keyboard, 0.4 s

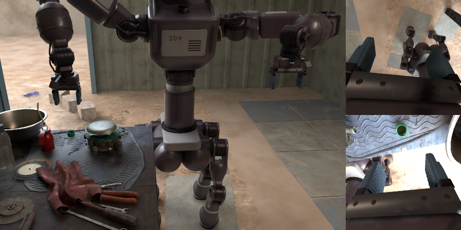R -413 443 1230, 0 100 0, -100 0 -8, 73. L 412 355 1160, 0 100 0, -100 0 -8, 94. Camera 1341, 0 38 93, 100 0 0

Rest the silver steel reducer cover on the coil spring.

R> r4 z21
